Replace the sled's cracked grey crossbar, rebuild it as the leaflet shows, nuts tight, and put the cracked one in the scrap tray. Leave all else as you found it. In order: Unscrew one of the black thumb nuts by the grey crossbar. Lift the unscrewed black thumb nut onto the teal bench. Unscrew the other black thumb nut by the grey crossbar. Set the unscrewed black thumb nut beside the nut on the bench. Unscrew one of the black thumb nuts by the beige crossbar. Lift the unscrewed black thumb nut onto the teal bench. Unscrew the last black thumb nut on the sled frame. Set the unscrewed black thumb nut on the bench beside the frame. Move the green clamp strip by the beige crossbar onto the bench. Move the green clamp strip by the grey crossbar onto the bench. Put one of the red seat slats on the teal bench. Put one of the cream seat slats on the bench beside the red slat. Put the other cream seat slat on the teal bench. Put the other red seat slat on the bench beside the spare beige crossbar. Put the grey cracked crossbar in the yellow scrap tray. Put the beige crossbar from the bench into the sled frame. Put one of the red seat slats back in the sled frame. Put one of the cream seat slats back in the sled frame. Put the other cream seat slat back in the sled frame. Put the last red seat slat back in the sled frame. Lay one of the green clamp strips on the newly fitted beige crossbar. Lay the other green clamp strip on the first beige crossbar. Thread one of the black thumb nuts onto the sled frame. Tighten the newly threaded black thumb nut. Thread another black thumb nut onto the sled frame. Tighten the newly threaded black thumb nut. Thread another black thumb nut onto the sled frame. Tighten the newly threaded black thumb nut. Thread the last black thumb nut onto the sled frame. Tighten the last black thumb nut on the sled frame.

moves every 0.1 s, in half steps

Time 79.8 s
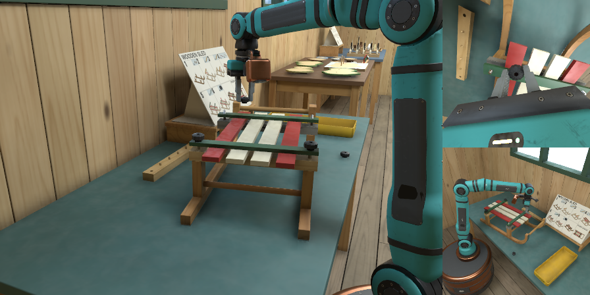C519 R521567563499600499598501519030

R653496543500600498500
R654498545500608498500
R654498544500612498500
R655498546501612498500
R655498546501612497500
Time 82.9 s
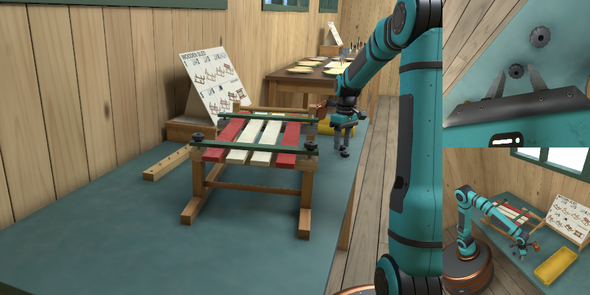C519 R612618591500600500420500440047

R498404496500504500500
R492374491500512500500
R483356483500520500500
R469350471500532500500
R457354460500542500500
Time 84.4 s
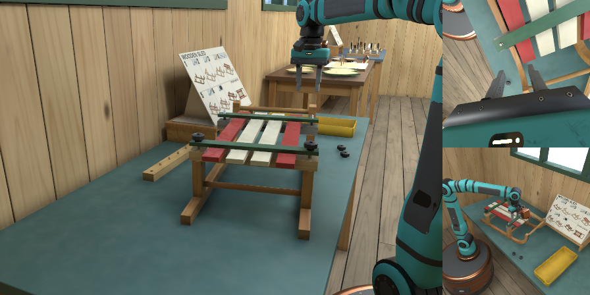C519 R565557552501600500411501545047

R380498397499566503500
R378500398499566503500
R377500397498566501500
R379500397499564501500
R379498398499564502500
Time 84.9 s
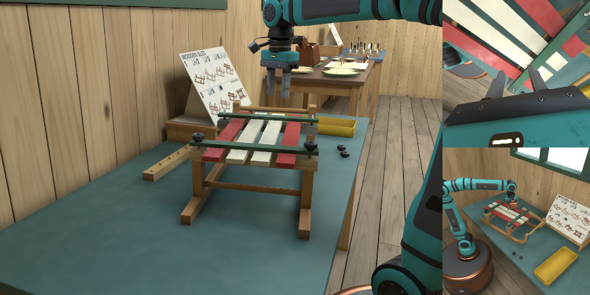C519 R538557529501600500446500584047

R378498398499566502500
R377500397499566502500
R378500398499562502500
R378500398498554501500
R379500398497546504500
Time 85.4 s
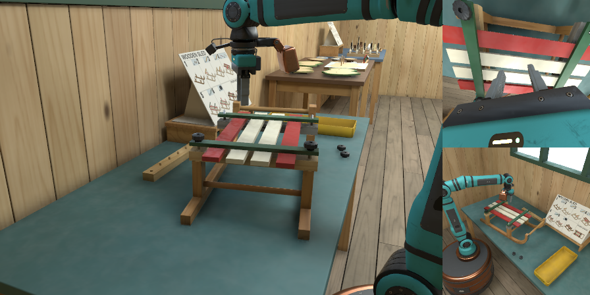C519 R510556506501600501493499600047

R379500399498536504500
R386502404498526502500
R403508417
R423516435
R453524461498500502500
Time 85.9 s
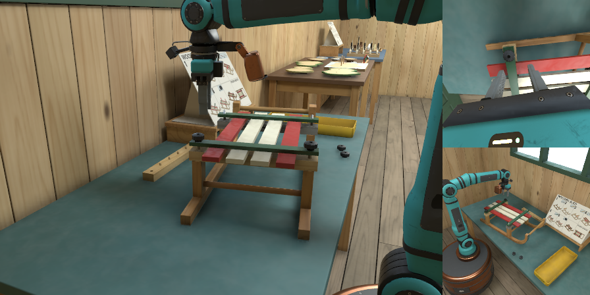C519 R487558487501600501512499599047

R478526481
R493520495
hold
hold
hold
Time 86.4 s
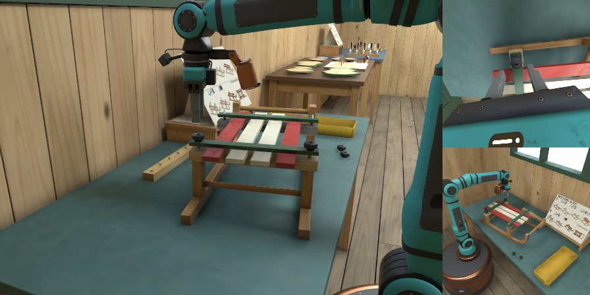C519 R484561484500600500512500599047

hold
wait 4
R502512498
R502528500
R502548500
R502556500
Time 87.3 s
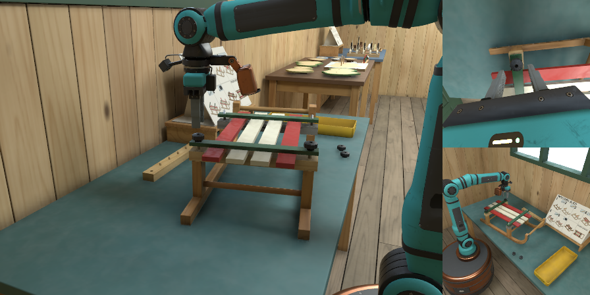C519 R483566484500600500512500599047

R502552498
R502536498
R502520498
R502506500
hold
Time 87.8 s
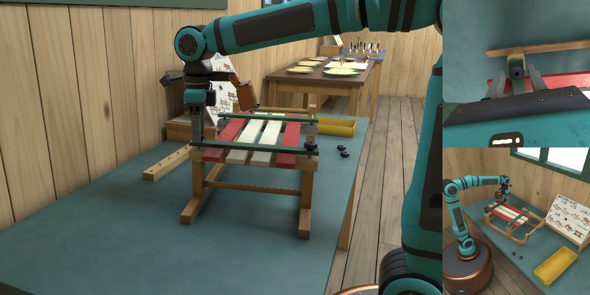C519 R484574484500600500512500599047

hold
hold
R502498500500500500460
R502498498500500500460
R502498498500500500460
R502498498500500500469
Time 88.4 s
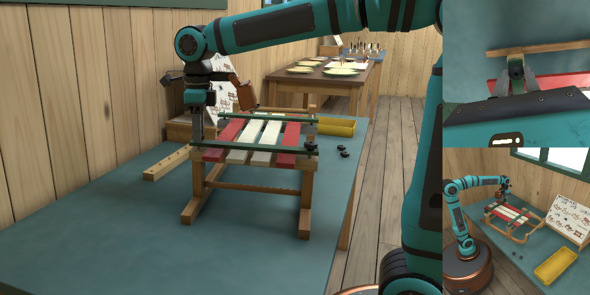C519 R484574484500600500512500599031

R502498498500496500500
R502498498500468500500
R502498498500434500500
R502496498500402500500
R502496498500382500500
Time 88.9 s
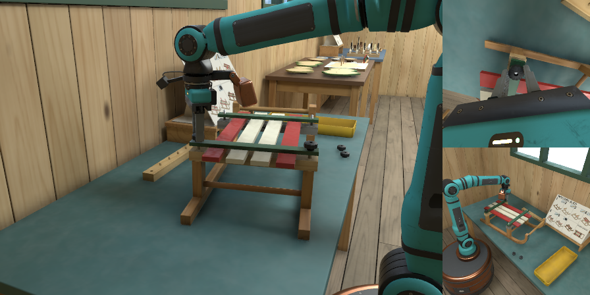C519 R484574484500600500469500595031

R500496498500374500500
R501496498500372500500
R501496498500372500500
R501496499500370500500
R501496497500370500500
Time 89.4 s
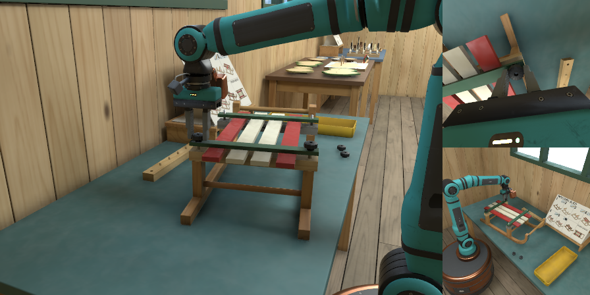C519 R484574485500600500403500524031

R501496497500372500500
R502496498500372500500
R502496496500372500500
R503496497500372500500
R504494497500372500500
